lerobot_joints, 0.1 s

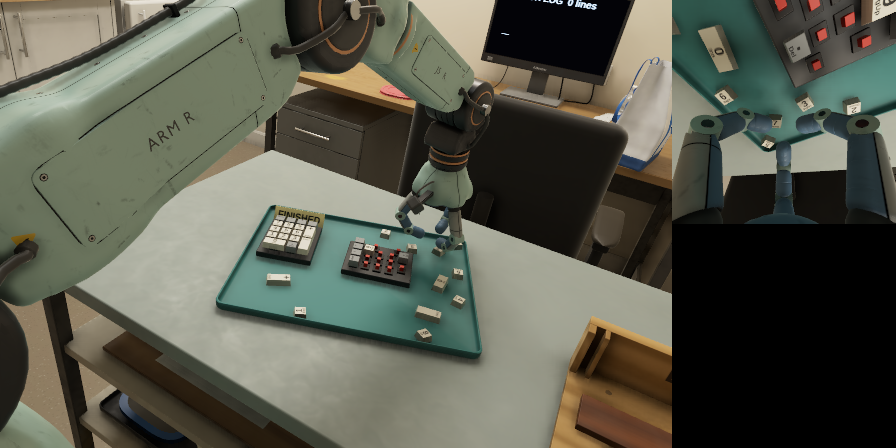R joints 101 62 57 13 55 -67, -174 -689 34, -3 -13 -99, 77 -64 6, 30, tips 0 -23 133, 20 12 132, -20 11 133. Torso joints 191. Base. Camera -318 62 468, 35 -79 -50, -88 -46 12
{"j1.pos": 101.4, "j2.pos": 62.2, "j3.pos": 57.2, "j4.pos": 12.5, "j5.pos": 55.4, "j6.pos": -67.5, "grip.pos": 21, "thumb_x.pos": 0.0, "thumb_y.pos": -22.8, "thumb_z.pos": 132.7, "index_x.pos": 19.7, "index_y.pos": 11.6, "index_z.pos": 132.4, "middle_x.pos": -19.7, "middle_y.pos": 11.0, "middle_z.pos": 132.5, "t1.pos": 191.1, "forward.pos": 0.0, "left.pos": 0.0, "turn_left.pos": 0.0}

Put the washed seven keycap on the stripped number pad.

{"j1.pos": 101.9, "j2.pos": 65.4, "j3.pos": 52.8, "j4.pos": 11.9, "j5.pos": 54.6, "j6.pos": -62.8, "grip.pos": 21, "thumb_x.pos": 0.0, "thumb_y.pos": -22.7, "thumb_z.pos": 132.7, "index_x.pos": 19.9, "index_y.pos": 11.6, "index_z.pos": 132.3, "middle_x.pos": -19.9, "middle_y.pos": 11.0, "middle_z.pos": 132.5, "t1.pos": 191.1, "forward.pos": 0.1, "left.pos": 0.0, "turn_left.pos": 0.0}
